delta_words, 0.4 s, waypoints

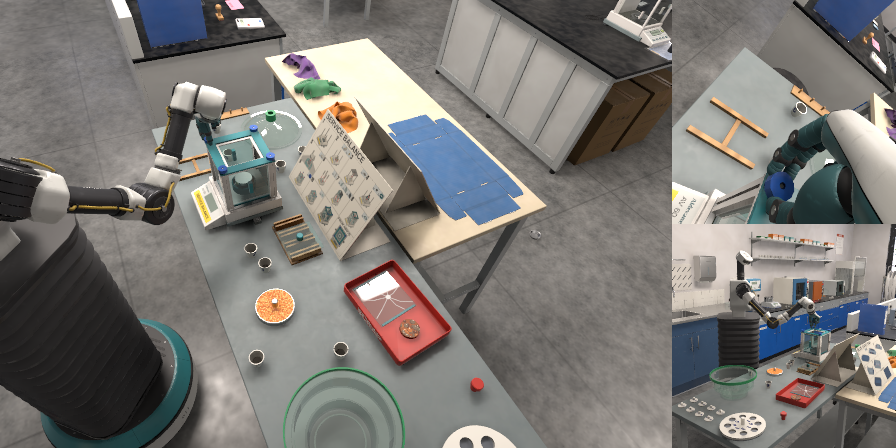R -351 879 1069, -1 100 -1, -43 0 90, 17, tips 12 30 124, 25 59 125, 7 64 125, -10 40 59, -21 40 54. Base. Camera 1123, 5 76 64, 100 -6 0

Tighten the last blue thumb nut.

R right 1 up 1 cw 44 close 16t507524492i497489496m499486494r500501498l500501498 B500500500
